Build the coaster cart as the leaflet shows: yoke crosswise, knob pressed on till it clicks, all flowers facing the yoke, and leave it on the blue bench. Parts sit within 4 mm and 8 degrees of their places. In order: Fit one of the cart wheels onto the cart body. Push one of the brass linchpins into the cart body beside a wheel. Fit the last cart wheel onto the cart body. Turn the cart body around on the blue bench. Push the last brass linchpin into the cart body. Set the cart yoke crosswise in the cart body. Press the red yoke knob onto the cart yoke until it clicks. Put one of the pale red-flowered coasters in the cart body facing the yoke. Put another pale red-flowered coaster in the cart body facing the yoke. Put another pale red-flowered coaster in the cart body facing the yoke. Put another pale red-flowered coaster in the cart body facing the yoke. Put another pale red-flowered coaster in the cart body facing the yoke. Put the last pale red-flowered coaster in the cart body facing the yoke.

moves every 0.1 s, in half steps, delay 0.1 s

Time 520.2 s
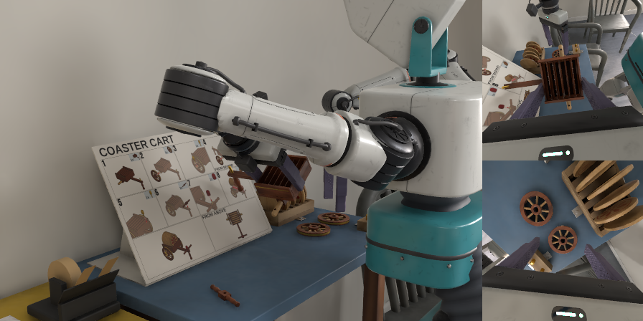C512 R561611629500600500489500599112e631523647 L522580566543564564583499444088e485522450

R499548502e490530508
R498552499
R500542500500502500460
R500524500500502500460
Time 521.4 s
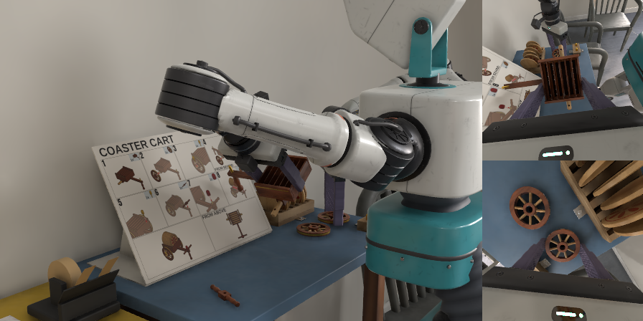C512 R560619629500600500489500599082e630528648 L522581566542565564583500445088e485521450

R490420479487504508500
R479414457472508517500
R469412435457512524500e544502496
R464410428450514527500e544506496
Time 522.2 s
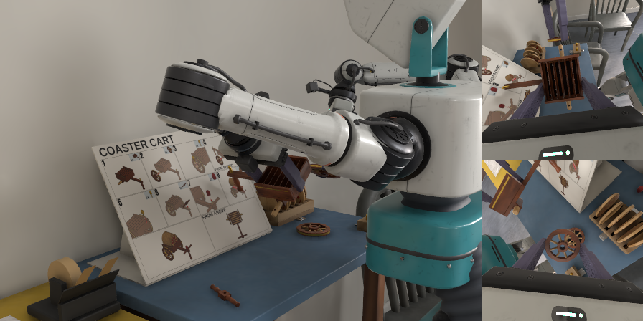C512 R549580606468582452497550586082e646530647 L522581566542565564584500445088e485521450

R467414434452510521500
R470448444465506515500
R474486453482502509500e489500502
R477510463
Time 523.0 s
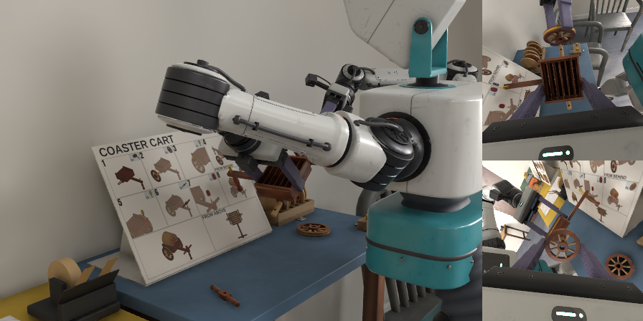C512 R539568588455557431493575566082e643532647 L522581566542565564584500445088e485521450

hold
R495504494
R491510489
R490512486
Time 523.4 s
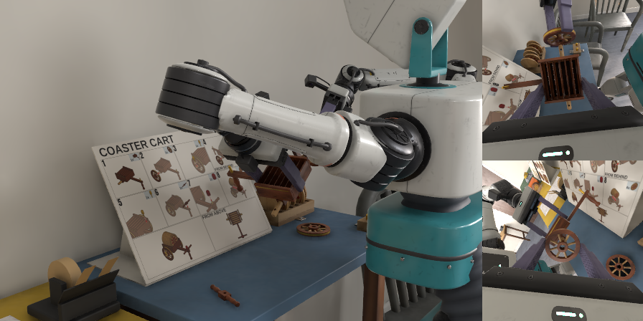C512 R538569586455557431493575566082e642531648 L522581566542565564584500445088e485521450

R491512484
R488516482
R486520478
R484520477
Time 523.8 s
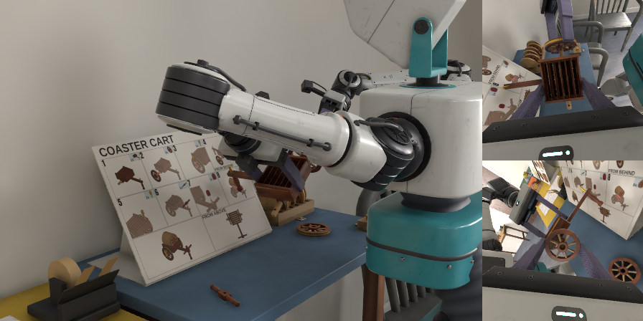C512 R535573582455557431494575566082e638531648 L522581566542565564584500445088e485521450

R484518477
R491512484
hold
hold
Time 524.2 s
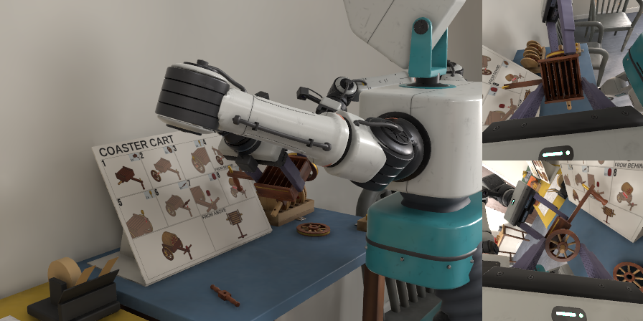C512 R533575579455557431494575566082e635531649 L522581566542565564584500445088e485521450

hold
R500500500500500500521
hold
hold
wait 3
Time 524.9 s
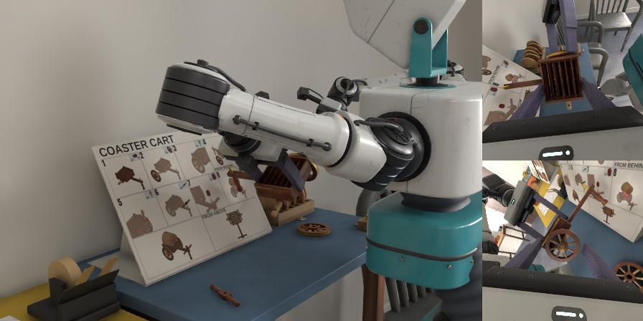C512 R533575579455557431494575566103e635531649 L522581566542565564584500445088e485521450

R501498503
R509488516
R520478531503500499460 L500498500500500500500
R539482546511498495460 L499498502493492503500
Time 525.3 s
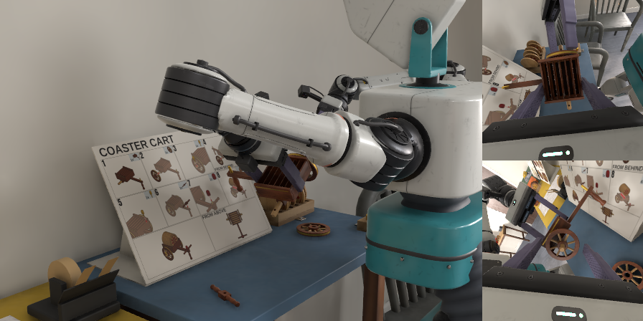C512 R535573582455558432494574567103e638531648 L522581566542565564584500445088e485521450

R555496554519496489460 L497496505485482504500e507466519
R566528552533490479460 L496496509477472506500e510450536
R574562548546486471463 L492496512470460509500e520426550
R580574547551484467500 L489494512469454510500e533412561
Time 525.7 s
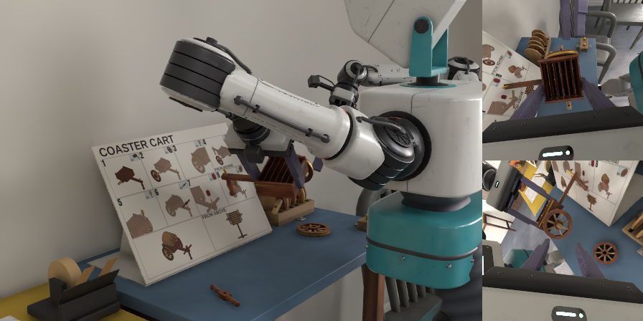C512 R549578594468578446498556583063e644528647 L521580568525578558593497465088e488509458

R583574549551484467500 L490490510474454509500e541420561
R582572551551482464500 L493492507483464508500e532444546
R580568549549482463500 L494494505491476506500e524464533
R577564547546482464500 L496496502498486503500e515484517
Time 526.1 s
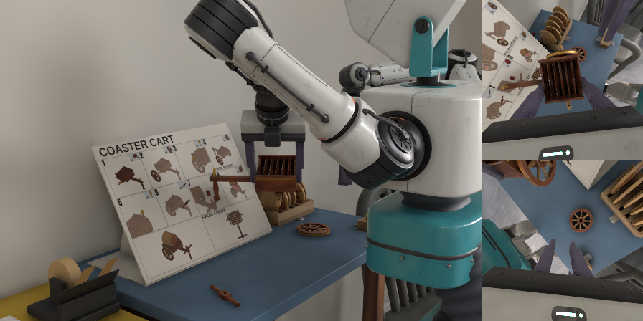C512 R567594605497597478496522597035e640522646 L519579570504587550600500492088e495495469

R573558545542484466500e455474496
R551550532530488474500e456482497
R528540516515492486500
R513522506506496495500
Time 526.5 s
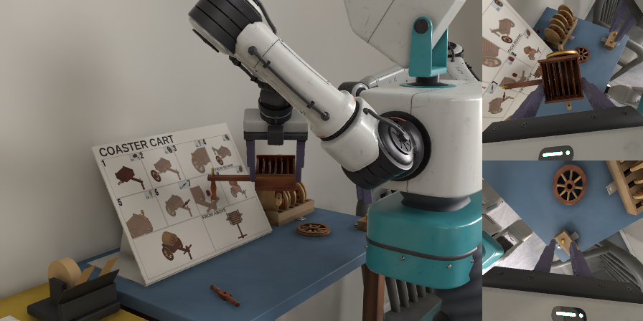C512 R579606612516599501489501599035e632519645 L519579570503587550600500494088e496495469

hold
L500498500500500500500
hold
R500504500
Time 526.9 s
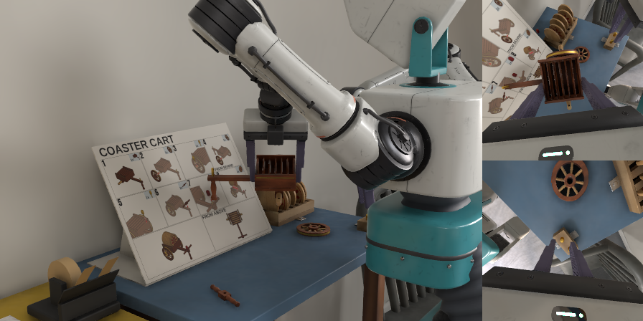C512 R579606613517599502488500599035e631519645 L519579570503587549600500494088e496495469

R499520497 L500500500
R498538496498502499500
R499540497
R500534500500500500465
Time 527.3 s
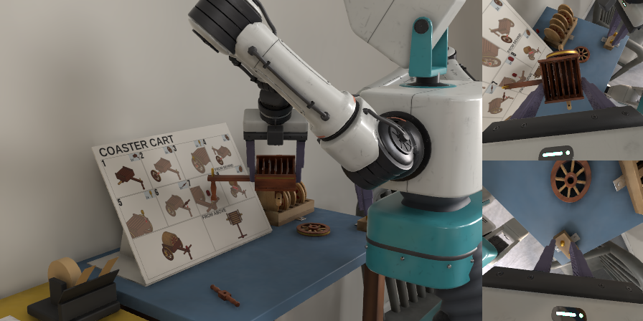C512 R579613612518598502489500599035e629522646 L519579570503587550600500494088e496495469

R500518500
hold
R498500499
hold
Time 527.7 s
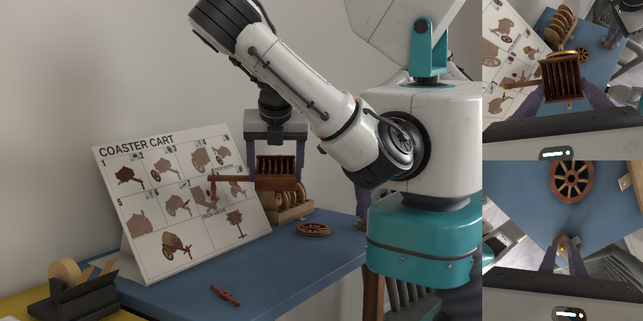C512 R579615612517598502489500599011e628523647 L519579570503587550600500494088e496495469

R500500500
R500496500
R500478500
R498456499500504500500
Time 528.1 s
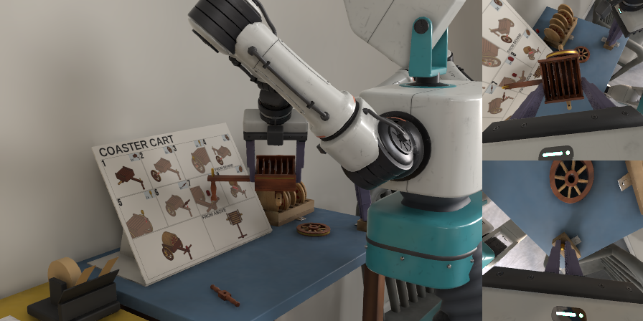C512 R579613612517599502489500599010e628522647 L519579570503587549600500494088e496495469

R483434493504518501500e498466489
R462422489508536503500e479450481
R443418481510554507500e465442474
R431420477512566508500e455438467
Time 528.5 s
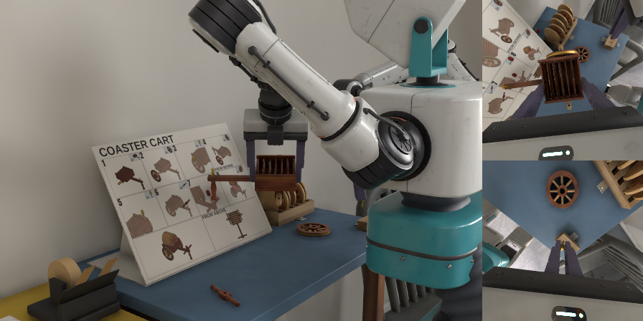C512 R571597609515599503515495599010e625512643 L519579570503587549600500494088e496495469

R426420477513572509500
R425420476512574511500
R425420476511574512500
R425422476509572511500
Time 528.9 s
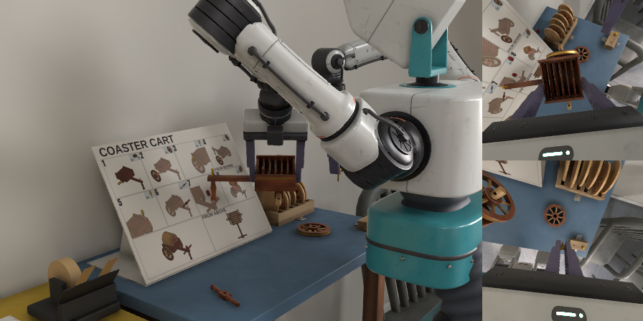C512 R554579604509599505566490574010e614499633 L519579570503587549600500494088e496495469

R425420476508572513500
R425422476508574513500e461450437
R420432475507576512500e454456433
R414452473505572513500
